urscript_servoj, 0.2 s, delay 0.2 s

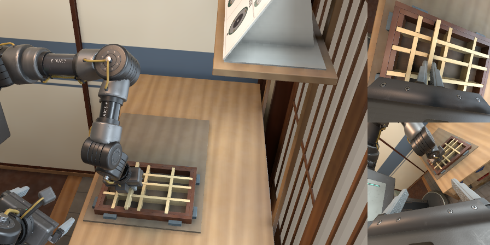R joints 95 38 -73 102 -59 39 -84, 481 -71 1113, -23 78 -59, 93 -1 -38, 110. L joints 103 12 -133 105 -75 3 107, 480 274 832, -1 44 -90, 94 31 14, 9. Torso joints 686. Base. Camera 953 -467 1804, -29 72 -63, 92 40 3
servoj([1.6509, 0.6625, -1.2762, 1.7851, -1.0328, 0.6752, -1.4575]) # right
rq_move(0) # right
servoj([1.8050, 0.2180, -2.3188, 1.8337, -1.3050, 0.0529, 1.8748]) # left
rq_move(234) # left
set_torso([0.686])
set_base([0.000, 0.000, 0.0000])

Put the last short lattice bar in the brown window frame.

servoj([1.7991, 0.2241, -2.3154, 1.8369, -1.2990, 0.0596, 1.8661]) # left
rq_move(255) # left
set_base([0.000, 0.000, 0.0001])
